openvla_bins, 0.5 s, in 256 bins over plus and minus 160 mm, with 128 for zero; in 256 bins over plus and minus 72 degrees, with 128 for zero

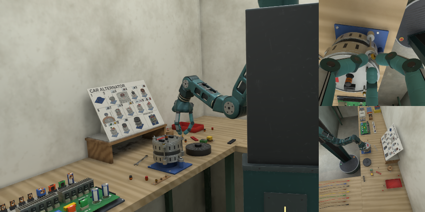R 108 122 1499, -2 100 5, 45 5 -89, 16, tips 0 -16 152, 14 8 152, -14 8 152. Base. Camera 552, -6 -98 -18

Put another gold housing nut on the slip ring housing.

128 133 129 128 128 128 27 128 128 128 128 128 128 128 128 128 128 128 128
